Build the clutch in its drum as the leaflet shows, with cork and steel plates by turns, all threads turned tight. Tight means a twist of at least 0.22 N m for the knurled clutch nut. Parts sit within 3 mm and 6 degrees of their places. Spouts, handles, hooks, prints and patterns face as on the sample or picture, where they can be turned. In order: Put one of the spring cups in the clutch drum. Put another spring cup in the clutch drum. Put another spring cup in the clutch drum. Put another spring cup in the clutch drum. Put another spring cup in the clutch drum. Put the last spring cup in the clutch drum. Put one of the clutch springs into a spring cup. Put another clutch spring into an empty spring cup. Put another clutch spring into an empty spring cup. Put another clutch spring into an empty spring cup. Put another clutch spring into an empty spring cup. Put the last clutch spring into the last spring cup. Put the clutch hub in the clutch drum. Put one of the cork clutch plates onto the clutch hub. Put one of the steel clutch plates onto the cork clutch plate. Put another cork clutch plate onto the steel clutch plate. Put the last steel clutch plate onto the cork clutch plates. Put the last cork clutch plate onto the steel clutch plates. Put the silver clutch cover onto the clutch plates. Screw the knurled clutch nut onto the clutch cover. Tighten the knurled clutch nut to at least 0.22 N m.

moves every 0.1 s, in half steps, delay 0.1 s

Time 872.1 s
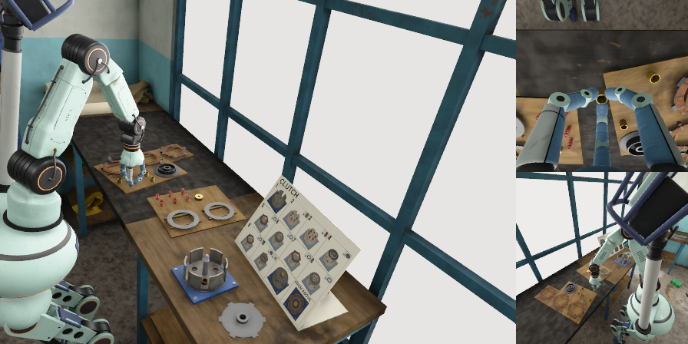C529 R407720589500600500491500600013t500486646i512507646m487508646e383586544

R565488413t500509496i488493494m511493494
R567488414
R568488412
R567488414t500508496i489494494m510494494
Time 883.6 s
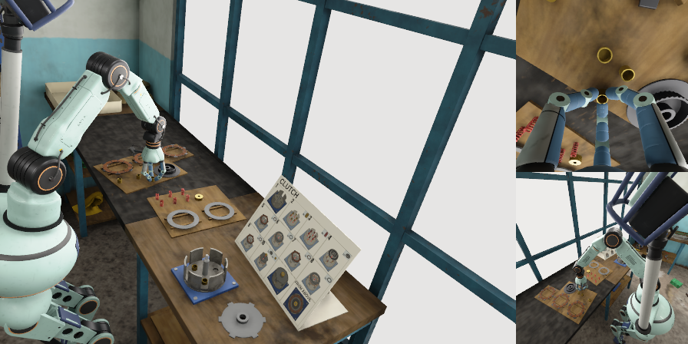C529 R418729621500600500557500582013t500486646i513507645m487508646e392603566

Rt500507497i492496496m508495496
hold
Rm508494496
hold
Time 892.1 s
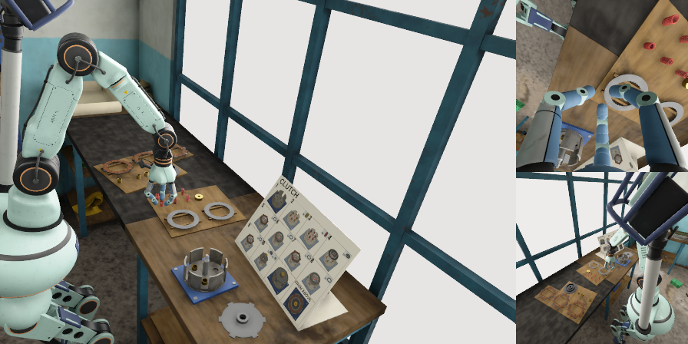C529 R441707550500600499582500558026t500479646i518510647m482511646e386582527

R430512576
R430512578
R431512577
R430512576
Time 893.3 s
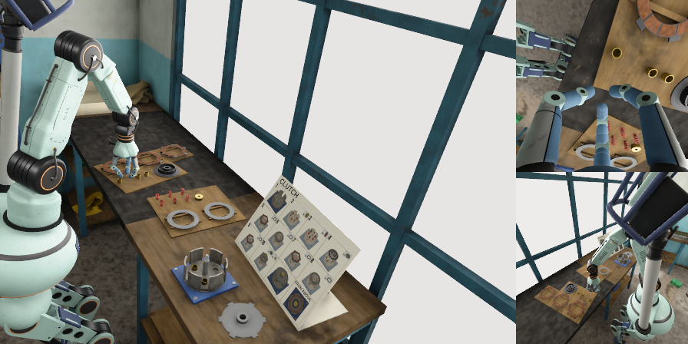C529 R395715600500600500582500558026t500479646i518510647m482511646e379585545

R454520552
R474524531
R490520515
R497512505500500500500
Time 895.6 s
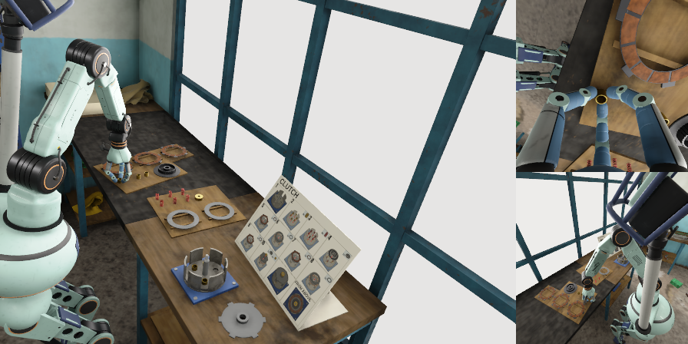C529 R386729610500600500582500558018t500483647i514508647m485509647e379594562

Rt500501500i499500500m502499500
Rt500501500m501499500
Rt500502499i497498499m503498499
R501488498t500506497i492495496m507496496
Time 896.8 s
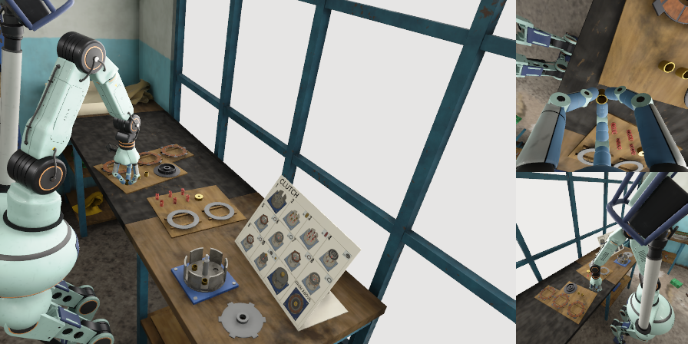C529 R402719588500600500582500558013t500485646i512507646m487508646e381585541

R566488415t500505498
R567488414t500506498
R565490413
R565490413
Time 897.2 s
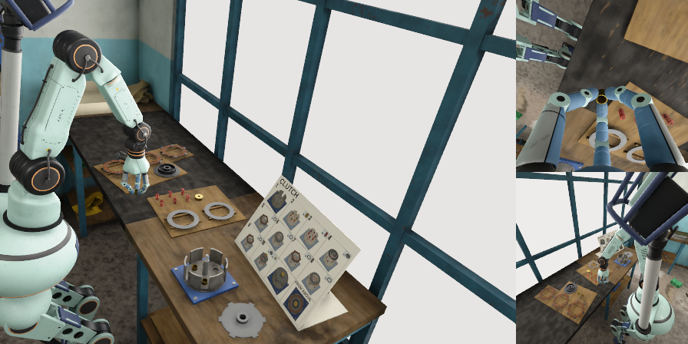C529 R415717571500600500582500558013t500485646i512507646m487508646e382583534

R567490414
R566490415500500500500t500505497i493496496m506496497
R567488414t500505498i494497497m506497498
R567488414t500504498i495497497m505497498
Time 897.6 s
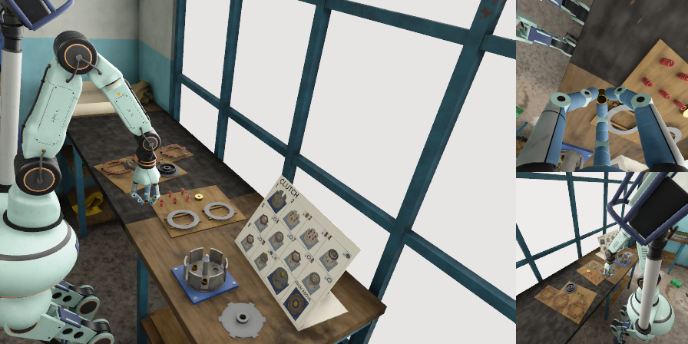C529 R431714550499600501582500558013t500485646i512507646m487508646e384582527

R568490412t500505498i494496497m506496497
R569490414
R570490413i494497497
R568490412m506497497
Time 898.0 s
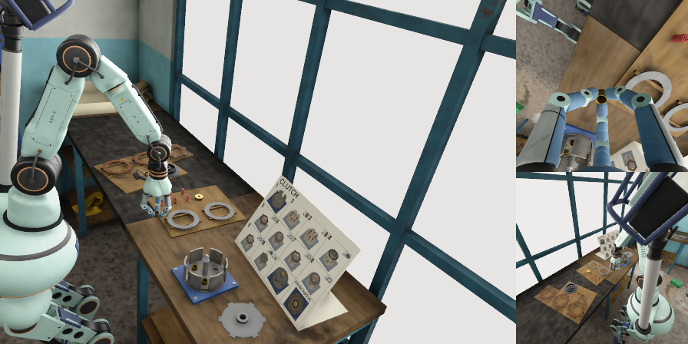C529 R445712531499600501582500558013t500485646i512507646m487508646e390583523

R568490412t500504498
R570490413
R570490413
R568490412t500505498m506496497
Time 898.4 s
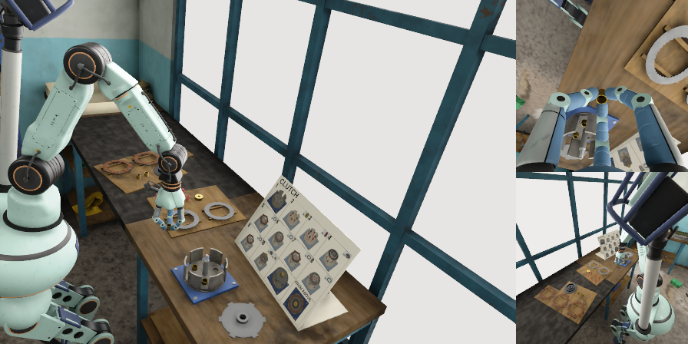C529 R458709514500600501582500558013t500485646i512507646m487508646e397586519

R567490414i493496497
R568492412
R568496412
R561508421
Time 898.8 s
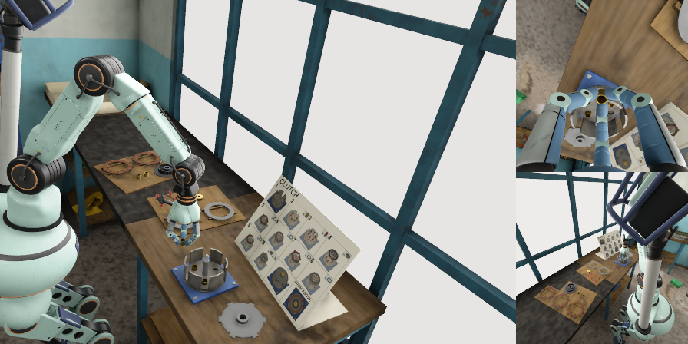C529 R474707492500600501582500558013t500485646i512507646m487508646e409593510

R549530438i494497497
R532544458i495497497m505497497
R514544483t500504498
R504532497
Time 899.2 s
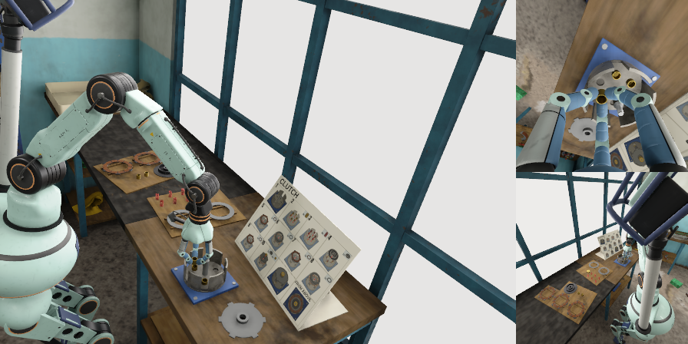C529 R483712480499600500582500558013t500485646i512507646m487508646e417599504

R499514502i494497497
Rt500506497i493496496m507496496
Rt500507497i491495496m508495496
Ri491495495m509494496
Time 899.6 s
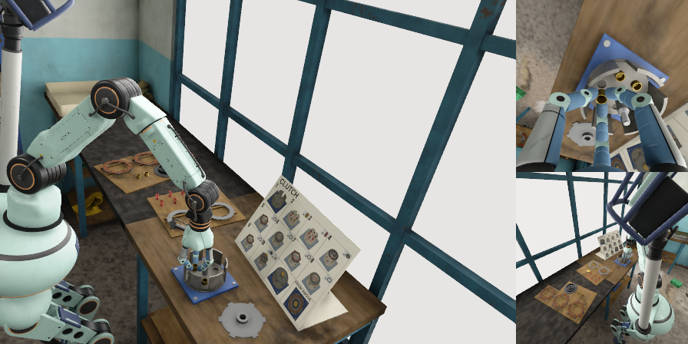C529 R483717480500600500582500558013t500485646i512507646m487508646e419601504

Rt500508496i490495494m509494495
hold
Ri491495495m509495495
hold
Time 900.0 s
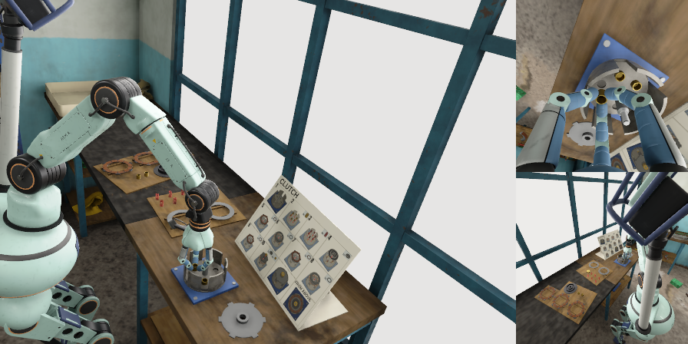C529 R483717480500600500582500558012t500486646i512507645m487507646e419601504

Ri490494495m510494495
Rt500508496
R500510500
R500528500
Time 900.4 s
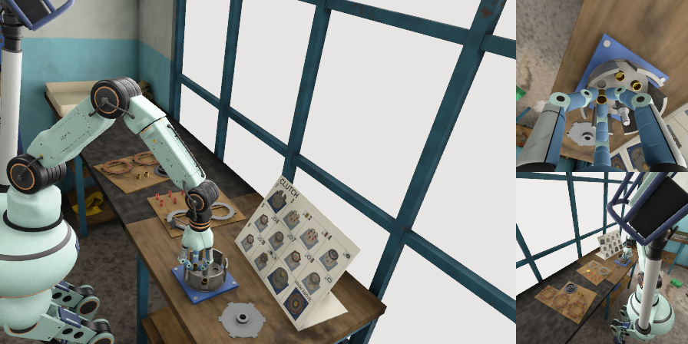C529 R484717480500600500582500558013t500486646i512507646m487508646e419601504

R500536500
R499530502
R499522502
R500516500
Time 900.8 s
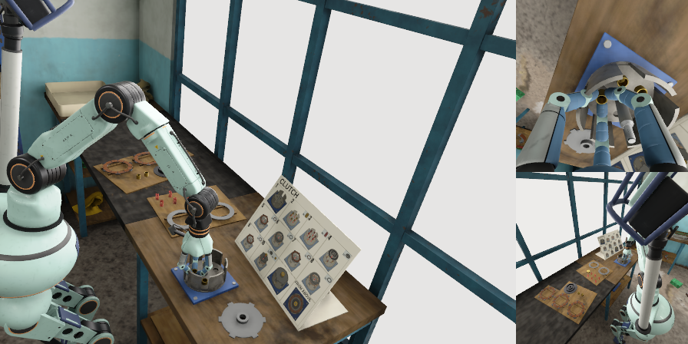C529 R483724480500600500582500558012t500486646i512507646m487508646e422604503

R500514500
R500512500
R500508500
hold
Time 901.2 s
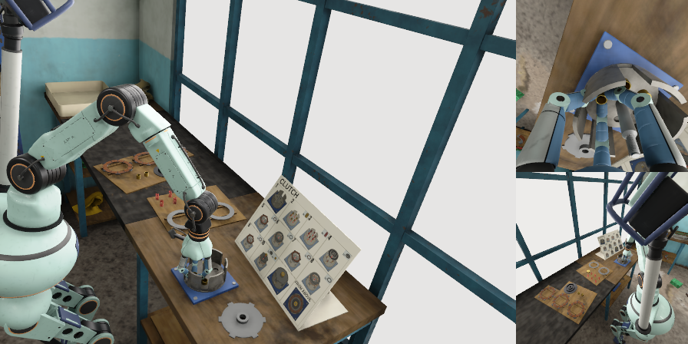C529 R483726480500600500582500558012t500485646i512506646m487507646e423605503

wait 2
Rt500504499i495497498m505497498
Rt500499500i499500500m501500500
Rt500498500i502501500m498501500
Rt500496500i504502500m496502500
hold
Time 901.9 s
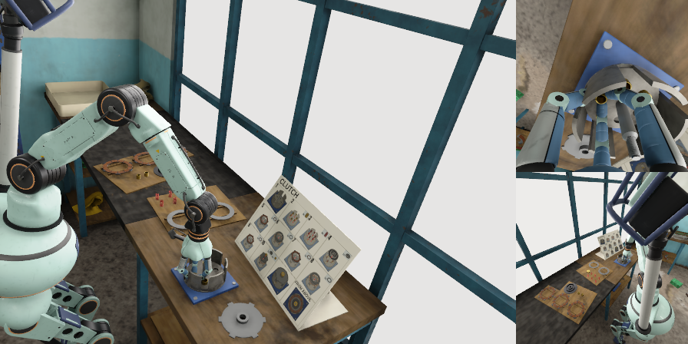C529 R483726480500600500582500558016t500483646i513507646m486508646e423605503

hold
R500502500i504502501m497502501
Rm496502501
Ri505503501
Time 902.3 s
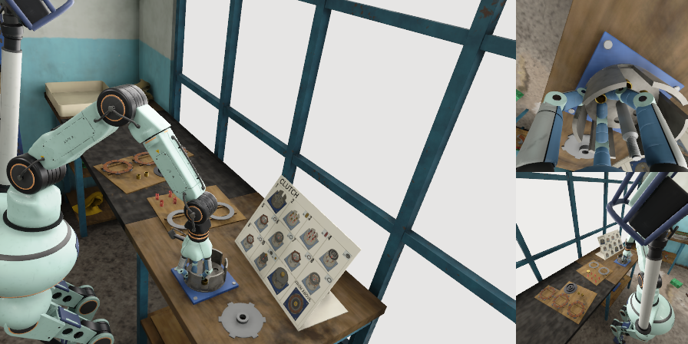C529 R483726480500600500582500558018t500481646i513507645m485509645e423605503

Rm495502501
Ri505503502
Ri506502502m495503501
R500492500m495503502
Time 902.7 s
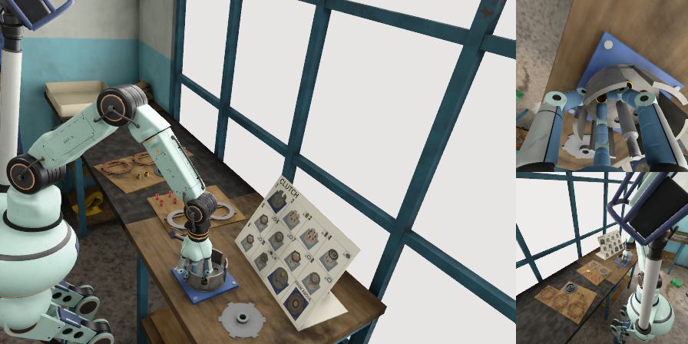C529 R483726480500600500582500558020t500481646i514508645m484509645e423605503

R500470500i506503502
R500444500m499501501
R499420502t500499500i500501500m502499500
R493412512500502500500i499500500
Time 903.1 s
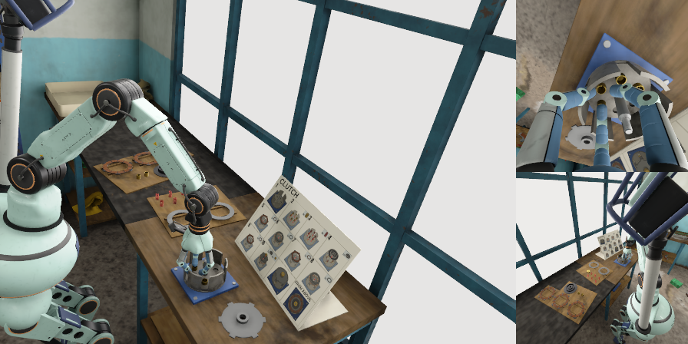C529 R483715480500600500582500558026t500481646i519511647m481511647e418600504

R484414534500504500500t500499500
R470436559500504500500t500499500
R460468578499506502500
R456492590501508503500
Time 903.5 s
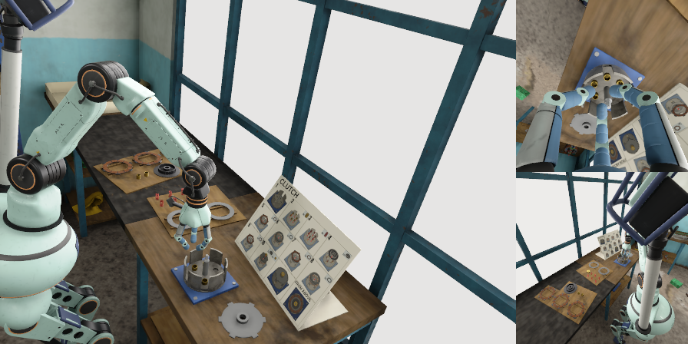C529 R477701492501600499584500555026t500479646i518510647m482510646e407591511

R453506595502508501500
R452510592500508500500
R452512592500510500500
R454512593502510501500
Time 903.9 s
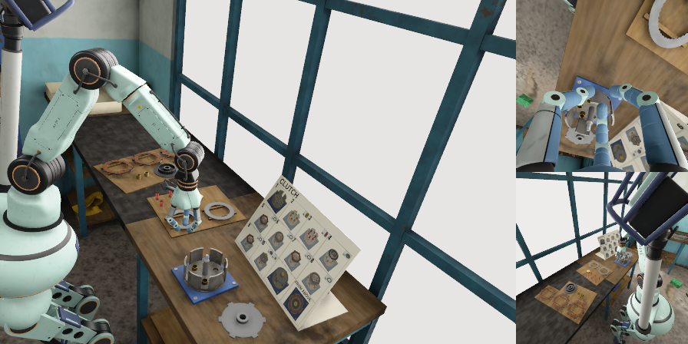C529 R468703510501600499587500550026t500479646i518510647m482510646e400587517

R454512593502510501500
R452510592502510501500
R453510591502510501500
R452512592502510501500
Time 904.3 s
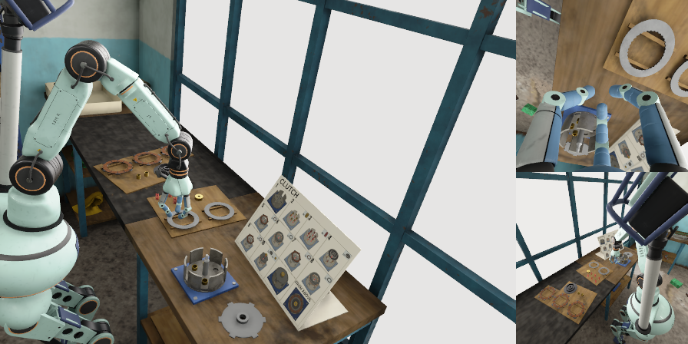C529 R458705531500600499590500543026t500479646i518510647m482510646e394585523

R455512592502510501500
R455512592502510501500
R454510593502512501500
R452510592500512500500
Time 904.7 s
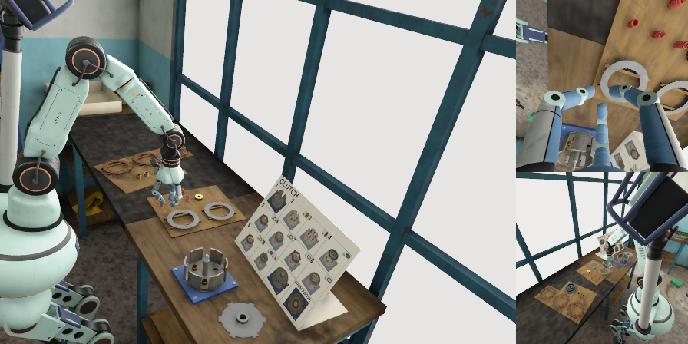C529 R447708554500600500594500534026t500479646i518510647m482510646e390584530

R452512592500510500500
R454512593502510501500
R455512592502512501500
R454512593502512501500
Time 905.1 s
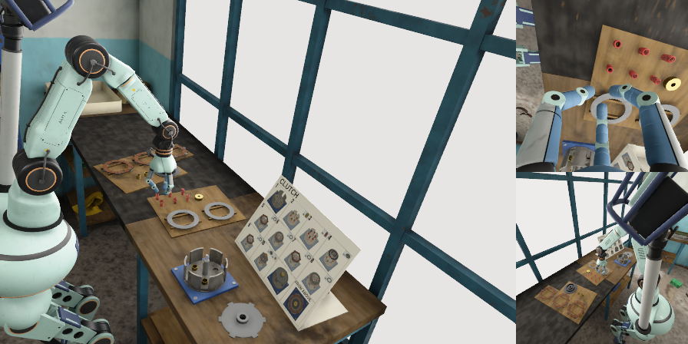C529 R437710572500600499596500527026t500479646i518510647m482510646e389585535

R454512593503510499500
R454512593503510499500
R456512594502510501500
R453512595502508501500
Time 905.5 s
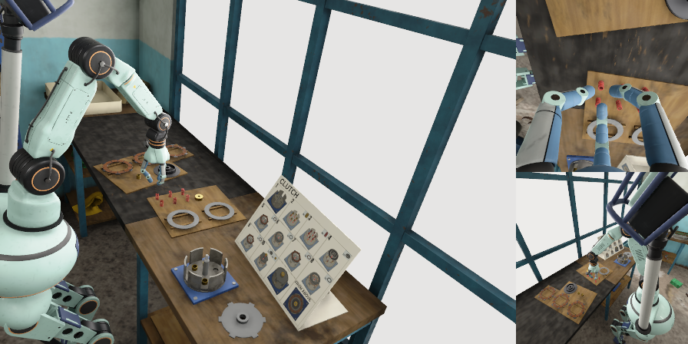C529 R426713595500600499598500519026t500479646i518510647m482510646e389589546

R454512593502508501500
R454512593502508501500
R454512593502508501500
R457514588502508501500
